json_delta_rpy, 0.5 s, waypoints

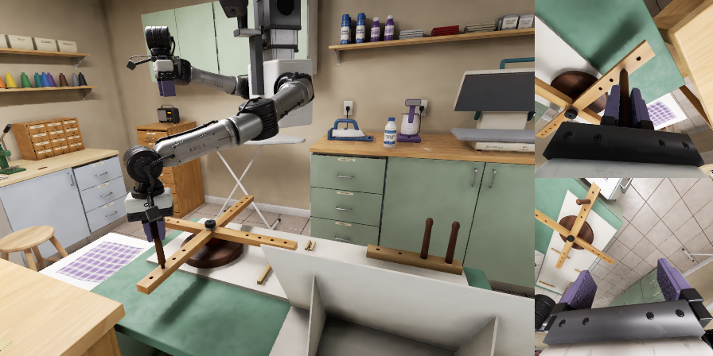R 508 99 497, 0 0 -100, 0 -100 0, 94. L 641 533 189, 0 0 -100, 98 -19 0, 16. Base. Camera 657 1183 520, -41 -85 -33, -89 45 -4

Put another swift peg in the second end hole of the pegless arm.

{"right": {"position": {"x": 0.0, "y": 0.0, "z": 0.1}}, "left": {"position": {"x": -0.2, "y": 0.1, "z": -11.0}, "rotation": {"roll": 0.0, "pitch": -0.1, "yaw": 0.0}, "grip": 0.00}, "base": {"forward": -0.1, "left": 0.0, "turn_left": 0.0}}
